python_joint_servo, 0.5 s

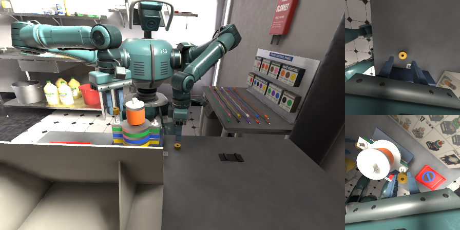R joints 114 43 -101 100 -72 93 26, 453 -186 1023, 0 -1 -100, 51 -86 0, 25. L joints 116 11 -127 93 -62 61 134, 459 39 894, 0 0 -100, 93 -37 0, 46. Torso joints 340. Base. Camera 969 -167 1253, -84 29 -45, 30 95 5
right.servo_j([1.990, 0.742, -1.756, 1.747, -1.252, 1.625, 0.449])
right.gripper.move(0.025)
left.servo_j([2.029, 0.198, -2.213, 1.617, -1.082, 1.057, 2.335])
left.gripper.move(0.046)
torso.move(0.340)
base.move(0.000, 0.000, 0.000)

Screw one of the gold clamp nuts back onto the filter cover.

right.servo_j([1.981, 0.731, -1.762, 1.733, -1.258, 1.617, 0.478])
right.gripper.move(0.000)
left.servo_j([2.030, 0.197, -2.212, 1.618, -1.082, 1.057, 2.335])
